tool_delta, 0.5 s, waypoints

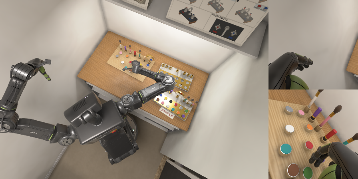R -7 1253 640, 1 100 1, -8 -1 100, 41, tips 15 19 124, 24 75 125, 6 75 125, -10 40 66, -21 39 60. L -522 769 377, 0 100 0, 47 0 -88, 96, tips 15 12 123, 21 -106 124, 4 -106 125, -13 -107 122, -28 -104 102. Base. Camera 1304, 0 95 32, 100 0 0

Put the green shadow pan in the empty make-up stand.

R499505521500501499499t500501500r500500499l500500500 L500499500500500500500 B500500500
